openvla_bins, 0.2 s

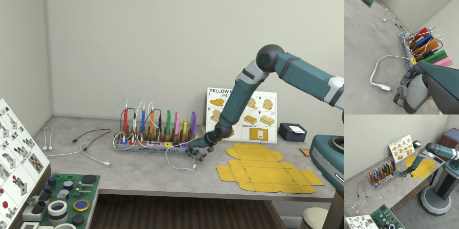R 108 214 1359, -4 88 48, -81 -31 50, 2, tips 18 35 106, 18 59 107, 7 44 74. Base. Camera 707, 10 -93 -37

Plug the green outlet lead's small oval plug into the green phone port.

125 130 122 140 112 109 5 128 128 128 128 128 128 128 128 128 128 128 128
